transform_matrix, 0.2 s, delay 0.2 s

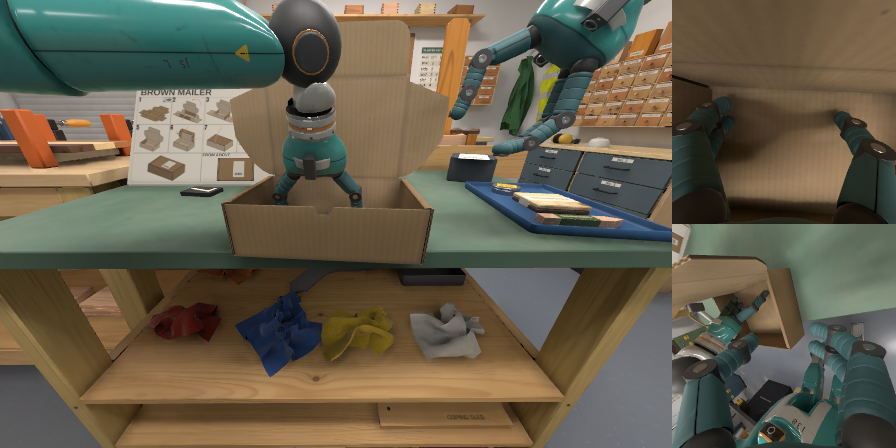R 500 -187 1011, 11 57 -82, -29 -77 -57, 56, tips 0 -37 146, 12 36 147, -12 36 147. L 567 30 871, 41 0 -91, -9 -100 -4, 113, tips 0 66 145, 12 -65 147, -12 -65 147. Base. Head 0 24. Camera 195 0 1012, 91 0 -40, 0 -100 0
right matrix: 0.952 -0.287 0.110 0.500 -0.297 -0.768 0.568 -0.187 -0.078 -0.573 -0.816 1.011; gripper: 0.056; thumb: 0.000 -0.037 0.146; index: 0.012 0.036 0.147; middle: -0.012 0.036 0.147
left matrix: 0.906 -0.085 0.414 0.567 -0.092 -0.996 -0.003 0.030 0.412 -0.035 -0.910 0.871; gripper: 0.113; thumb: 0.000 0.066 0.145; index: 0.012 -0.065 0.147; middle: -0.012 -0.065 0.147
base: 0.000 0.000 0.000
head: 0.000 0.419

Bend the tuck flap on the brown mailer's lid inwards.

right matrix: 0.811 -0.569 0.139 0.543 -0.344 -0.271 0.899 -0.186 -0.473 -0.777 -0.415 1.073; index: 0.012 0.036 0.146; middle: -0.012 0.036 0.146
left matrix: 0.911 -0.091 0.403 0.567 -0.095 -0.995 -0.010 0.031 0.402 -0.029 -0.915 0.857; gripper: 0.099; thumb: 0.000 0.059 0.147; index: 0.012 -0.064 0.147; middle: -0.012 -0.048 0.150
head: 0.000 0.417
